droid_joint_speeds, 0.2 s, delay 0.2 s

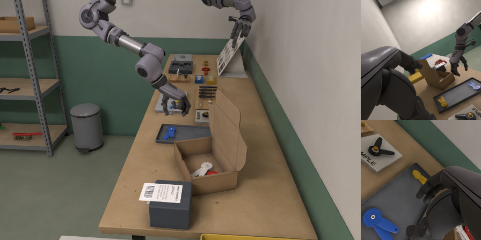R joints -41 23 115 43 -41 -42, 211 -300 941, 0 -1 -100, 80 61 0, 52, tips 15 13 125, 23 80 126, 5 80 126, -11 40 66, -27 37 60. L joints -34 44 135 99 -51 -59, 241 151 1150, 0 -58 -82, -34 77 -54, 96, tips 15 12 123, 26 -105 124, 5 -106 125, -11 -40 66, -27 -38 60. Torso joints 721. Base. Camera 860 -1228 1468, -50 74 -44, 83 56 0

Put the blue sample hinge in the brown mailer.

[0.22, -0.24, -0.61, 0.24, 0.15, -0.65, 0.46, 0.000, 0.000, 0.000, 0.000, 0.000, 0.000, 0.000, 0.000, 0.000, 0.000, 0.000, 0.000, 0.000, 0.000, 0.000, 0.01, -0.02, 0.00, -0.01, -0.02, 0.01, 0.00, 0.000, 0.000, 0.000, 0.000, 0.000, 0.000, 0.000, 0.000, 0.000, 0.000, 0.000, 0.000, 0.000, 0.000, 0.000, 0.000, 0.000, 0.000, 0.00]
